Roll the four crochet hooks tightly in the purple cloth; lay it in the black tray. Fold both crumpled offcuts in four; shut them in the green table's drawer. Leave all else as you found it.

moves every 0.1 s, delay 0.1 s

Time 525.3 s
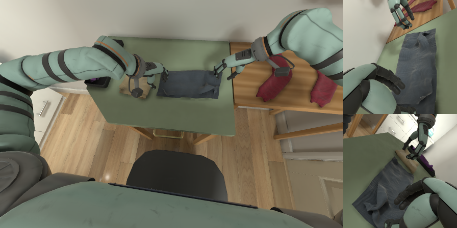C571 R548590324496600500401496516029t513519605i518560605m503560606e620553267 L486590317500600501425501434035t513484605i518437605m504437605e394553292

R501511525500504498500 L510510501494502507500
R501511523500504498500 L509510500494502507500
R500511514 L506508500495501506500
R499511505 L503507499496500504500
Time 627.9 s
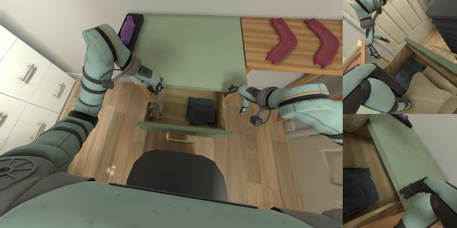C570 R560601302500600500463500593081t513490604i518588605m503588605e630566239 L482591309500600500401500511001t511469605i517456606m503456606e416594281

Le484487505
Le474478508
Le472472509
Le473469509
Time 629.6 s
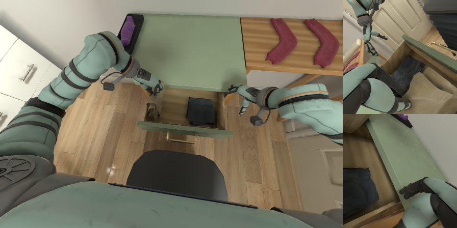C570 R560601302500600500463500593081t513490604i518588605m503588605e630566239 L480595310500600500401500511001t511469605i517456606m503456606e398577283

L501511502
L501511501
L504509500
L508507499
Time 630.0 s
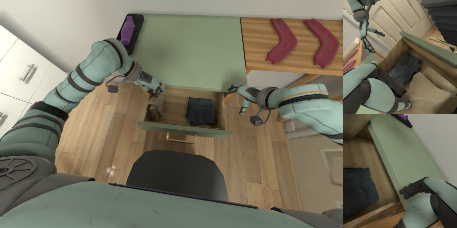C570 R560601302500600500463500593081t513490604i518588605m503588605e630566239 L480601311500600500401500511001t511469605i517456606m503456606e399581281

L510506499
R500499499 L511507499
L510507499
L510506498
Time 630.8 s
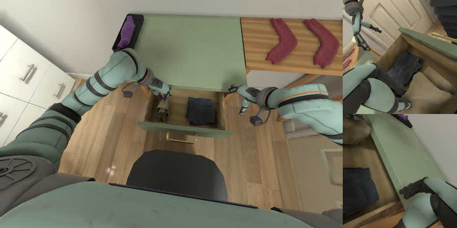C570 R560601302500600500463500593081t513490604i518588605m503588605e630566239 L489609311500600500401500511001t511469605i517456606m503456606e406586282

L510509498
L509508499
L505504499
hold
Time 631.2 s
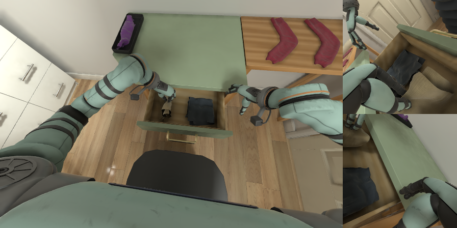C571 R560601302500600500463500593081t513490604i518588605m503588605e630566239 L493613311500600500401500511001t511469605i517456606m503456606e410590282

hold
hold
L504503499
L508507498
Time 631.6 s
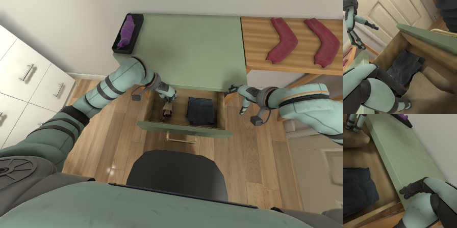C571 R560601302500600500463500593081t513490604i518588605m503588605e630566239 L494614311500600500401500511001t511469605i517456606m503456606e410590282

L509508498
L509508498
L509508498
L509508497
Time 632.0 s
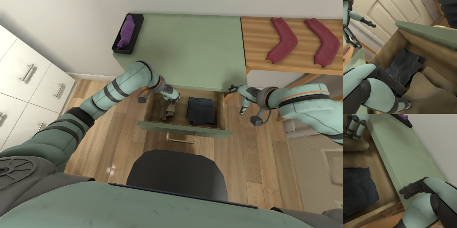C571 R560601302500600500463500593081t513490604i518588605m503588605e630566239 L498618310500600500401500511001t511469605i517456606m503456606e414593281

L509508498
L509508498
L508507498
L507507498500500501500
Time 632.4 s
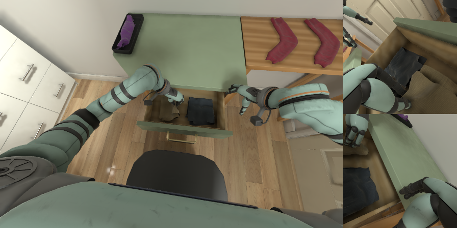C571 R560601302500600500463500593081t513490604i518588605m503588605e630566239 L502622310500600500401500511001t511469605i517456606m503456606e418595280

L506506498
L506506499501500501500
L506507499
L507506498500500501500
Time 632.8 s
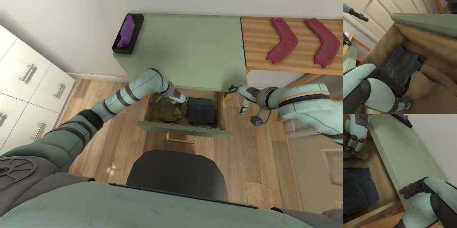C571 R560601302500600500463500593081t513490604i518588605m503588605e630566239 L505626309498600500401498511001t511469605i517456606m503456606e421597280

L506506498500500502500
L506506499e510505498
L506506498501500501500
L506506498
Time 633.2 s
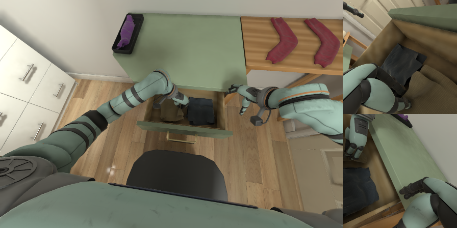C571 R560601302500600500463500593081t513490604i518588605m503588605e630566239 L508629309496600500401496511001t511469605i517456606m503456606e424598280

L504503499500500501500
hold
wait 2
Lt503485495i500507497m500504497
Lt502495497i501499499m500497498
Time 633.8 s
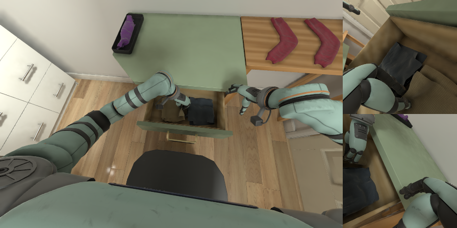C571 R560601302500600500463500593081t513491604i518588605m503588605e630566239 L510631309495600501401495511001t511469605i517457606m503456606e426599280

L499498499t502506499i501487501m500489500
Lt501510500i500485501m501488500
Lt501512500i500488500m500490500
Lt500507500i500495499
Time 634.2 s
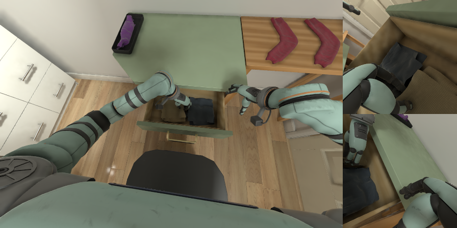C571 R560601302500600500463500593081t513490604i518588605m503588605e630566239 L510630309495600501401495511018t513475605i518444606m503445605e426599280

Li500499499m500498500
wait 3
Lt500499500
L500497499500499499500
L500496499
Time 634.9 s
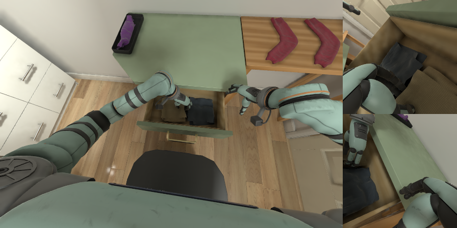C571 R560601302500600500463500593081t513490604i518588605m503588605e630566239 L510630309495600501401495511025t513480604i518442605m503442605e426599280

L499497499500500498500
L499497500
L499497500
L499497499500500499500
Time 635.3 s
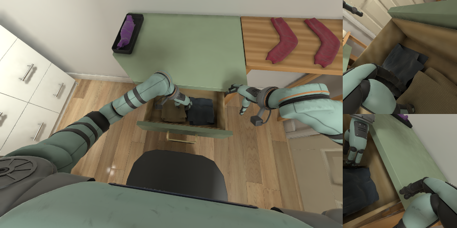C571 R560601302500600500463500593081t513490604i518588605m503588605e630566239 L510630309497600500401497511024t513479604i518442605m503442605e426599279

L500497499
L499494499500500499500
L496488498500500499500
L494485497500500499500
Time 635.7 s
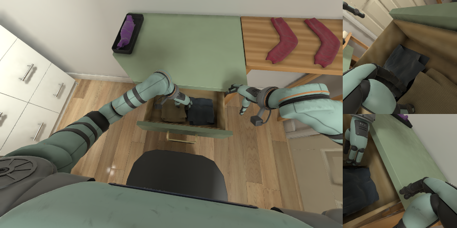C571 R560601302500600500463500593081t513491604i518588605m503588605e630566239 L510628309498600500401498511024t513479604i518442605m503442605e425599279

L494484497
L495484498500500499500
L495484498
L496487498
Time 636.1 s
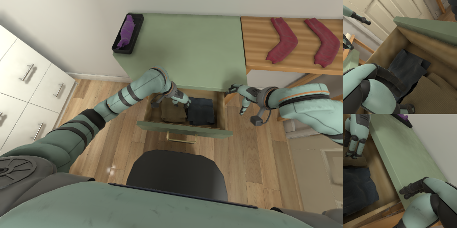C571 R560601302500600500463500593081t513490604i518588605m503588605e630566239 L508622308499600500401499511024t513479604i518442605m503442605e422597281

hold
L499497499
hold
hold
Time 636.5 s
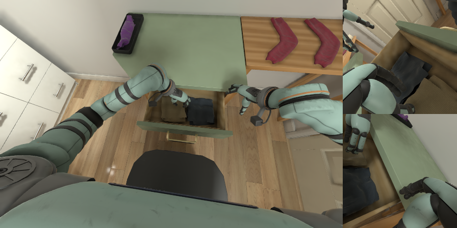C571 R560601302500600500463500593081t513490604i518588605m503588605e630566239 L507619308499600500401499511024t513479604i518442605m503442605e421595282

L495487500500499499500
L491475500500497499500
L490470500500496500500e492488509
L490470500499496500500
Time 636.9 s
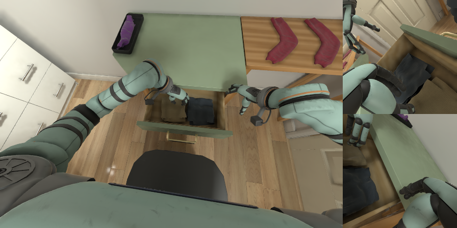C571 R560601302500600500463500593081t513490604i518588605m503588605e630566239 L504612308500600501400500508024t513479604i518442605m503442605e419593284

L490471500499496500500
L489472501500496500500
L481476503500495500500
L472481504500493500500e477488497
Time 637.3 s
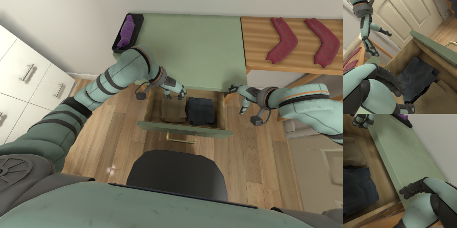C571 R560601302500600500463500593081t513491604i518588605m503588605e630566239 L500600308500600500400500501024t513479604i518442605m503442605e414586288

L468484505500491500500e474489492
L468484506500491500500e473487491
L468484506500491500500e474486491
L468484506500491500500e475486490
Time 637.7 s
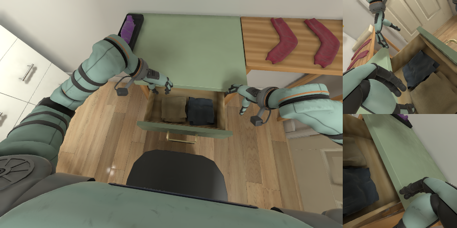C570 R560601302500600500463500593081t513490604i518588605m503588605e630566239 L486593311501600500401501488024t513479604i518442605m503442605e403580285

L468484506500492501500e476485489
L468483506500492501500
L468484506499491500500
L469484506499491500500
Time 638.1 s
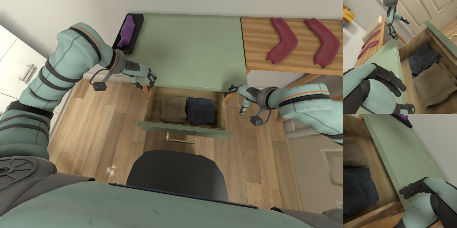C570 R560601302500600500463500593081t513490604i518588605m503588605e630566239 L472587314500600500403500475024t513479604i518442605m503442605e392574280

L469484506500491500500
L471485506500492501500e484488486
L482490503500495501500e492494492
L494496500e498498498
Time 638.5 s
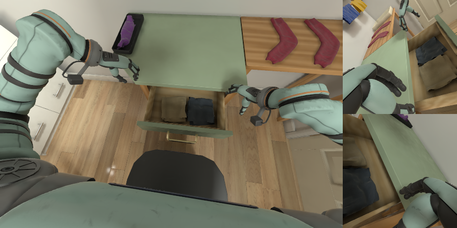C570 R560601302500600500463500593081t513490604i518588605m503588605e630566239 L459581316500600500407500463024t513479604i518442605m503442605e383567273

hold
hold
hold
hold
B496500500
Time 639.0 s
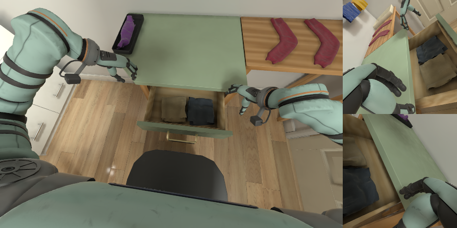C570 R560601302500600500463500593081t513490604i518588605m503588605e630566239 L459581316500600500407500463024t513479604i518442605m503442605e382566272

B485500500
B471500500
B458500500
B448500500
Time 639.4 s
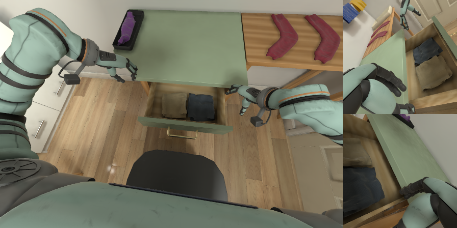C571 R560601301500600500463500593081t513491604i518588605m503588605e630566239 L459581315500600499407500463024t513479604i518442605m503442605e382565272

B444500499
B445500499
B452500500
B463500500
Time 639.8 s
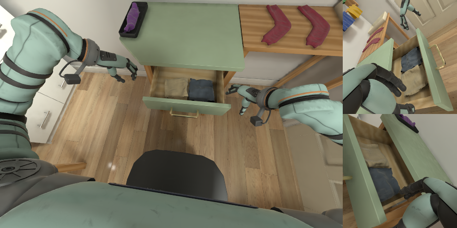C570 R560601302500600500463500593081t513491604i518588605m503588605e630566243 L459580317500600500407500463024t513479604i518442605m503442605e382566276

B478500500
B492500500
hold
hold
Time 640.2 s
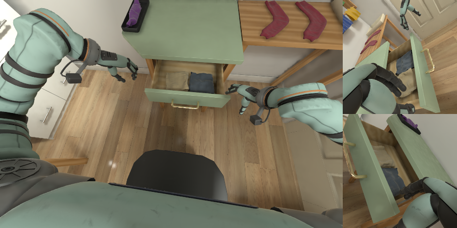C570 R560601303500600500463500593081t513491604i518588605m503588605e630567240 L459581317500600500407500463024t513479604i518442605m503442605e382566273

hold
hold
hold
hold
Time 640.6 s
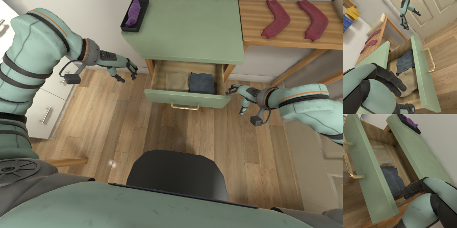C570 R560601302500600500463500593081t513490604i518588605m503588605e630566239 L459580316500600500407500463024t513479604i518442605m503442605e382566272

hold
hold
hold
R498503497503501501500t500507501i500496501m500495500
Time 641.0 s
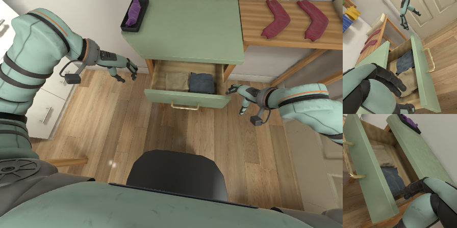C570 R560601302500600500463500593081t513490604i518588605m503588605e630566239 L459581316500600500407500463024t513479604i518442605m503442605e382566272

R496507496507501502500t500508501i500495501m500494500
R495508495508501503500i500495500m500494500
R493508495508501503500t500505500i500496500m500494500e492524483
R491508496508501503500t500504500i500496500m500494501e477548475
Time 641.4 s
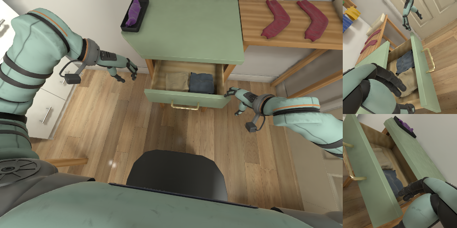C570 R558604301497600509464490593071t513498605i518582606m503582605e629571234 L459581316500600500407500463024t513479604i518442605m503442605e382566272

R493508496508501503500t500504500i500496500m500494500e457569463
R495508496508502503500t500504500i500496500m500495500e442570456
R496509495508503502500t500504500i500496500m500495500e435558457
R495510496508503502500t500504500i500496500m500495500e448536464
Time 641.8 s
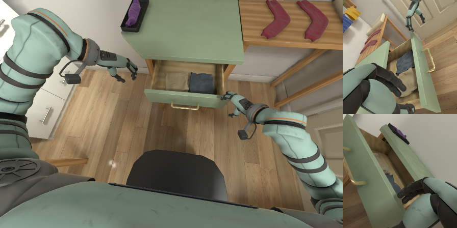C570 R555608300492597521467478592061t513503605i517577606m503575605e613596219 L459581317500600500407500463024t513479604i518442605m503442605e382566272

R492511498509503502500t500504500i500496500m500495500e468518472
R490511500510503502500t500504500i500496500m500495500e478509476
R490511500510502503500t500504500i500496500m500495500e480506477
R490510500511502503500t500504500i500496500m500495500e481504478
